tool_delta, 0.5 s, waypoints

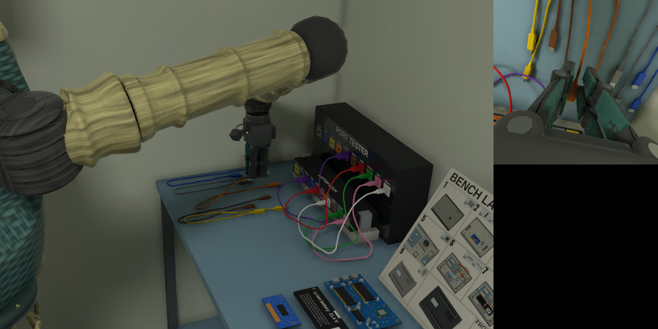R 38 776 1507, 0 100 0, -34 0 94, 15. Base. Camera 862, 1 45 89, 100 -2 0

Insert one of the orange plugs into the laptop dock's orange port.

R441395492500500500485 B500500500
